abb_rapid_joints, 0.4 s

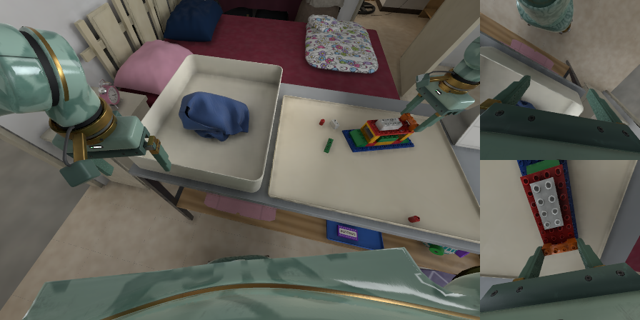R joints -57 121 32 58 145 -77 96, 516 -591 98, 0 0 -100, 100 2 0, 63. L joints 96 53 -76 138 137 -123 127, 357 193 195, 0 0 -100, 0 100 0, 110. Torso joints 253. Base. Camera 169 -6 511, 51 -4 -86, -8 -100 0
T_ROB_R: MoveAbsJ [-56.6,121.3,31.6,57.8,144.6,-76.8,96.4], vmax, fine, tool0;
T_ROB_R: g_MoveTo 62.5;
T_ROB_L: MoveAbsJ [95.6,52.8,-76.1,137.6,136.9,-122.6,127.2], vmax, fine, tool0;
T_ROB_L: g_MoveTo 110.0;
Set_torso [253.2];
Set_base [0.0,0.0,0.0];

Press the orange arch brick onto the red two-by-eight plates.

T_ROB_R: MoveAbsJ [-59.4,121.8,32.3,56.5,145.1,-75.0,94.9], vmax, fine, tool0;
T_ROB_R: g_MoveTo 53.6;
T_ROB_L: MoveAbsJ [95.7,52.4,-76.3,137.3,137.0,-122.7,127.3], vmax, fine, tool0;
